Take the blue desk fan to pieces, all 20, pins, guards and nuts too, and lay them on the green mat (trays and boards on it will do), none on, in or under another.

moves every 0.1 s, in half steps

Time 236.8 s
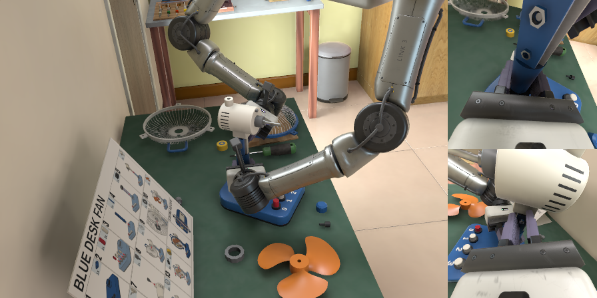C535 R498662495456501410421453539016e463619578 L497685495493526596600500508034e569630445

R498500501449502395500e509506520
R501500502449502395500
R500498500447500396500e506506515
R498500501448500394500
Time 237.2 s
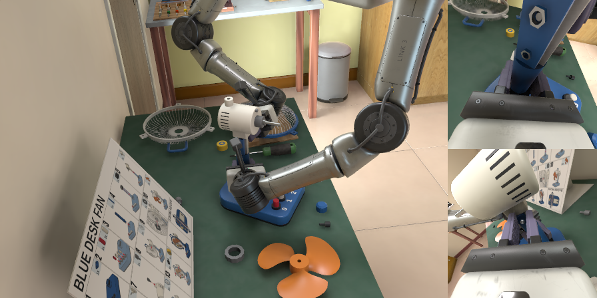C535 R498662495456501410420544540016e465621583 L497685495493526596600500508034e569630445

R497500499448500394500e506504515
R498500501448502394500
R500500500449502395500e510506513
R500500500449502395500
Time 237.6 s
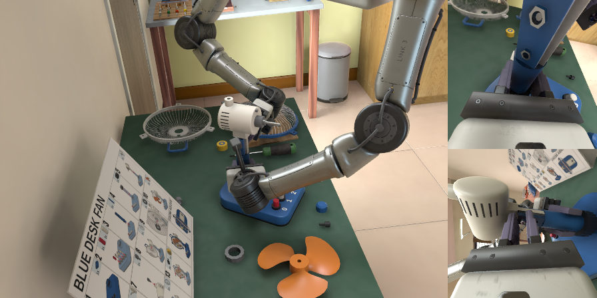C535 R498662495455501410477596513016e467622586 L497685495493526596600500508034e569630444

R500500500448500394500e508504509
R500502500448500394500
R499502498448500394500
R500500500448502394500e509504511
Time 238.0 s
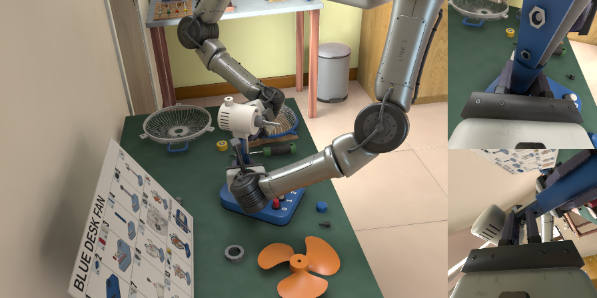C535 R498662495456501410550583476016e469623589 L497685495493526596600500508034e569630444

R501500502448502394500
R500500500449502395500e507504508
R500502500449500395500
R499500498448500394500e507504508
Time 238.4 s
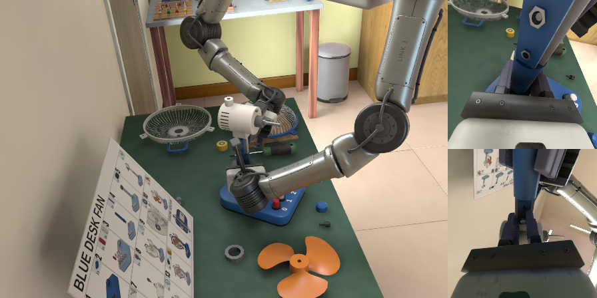C535 R498662495456501410589514456016e470624591 L497685495493526596600500508034e569630444

R500500500448500394500
R502498499449502395484e507502505
R502500499452502401500
R501500497457500414500
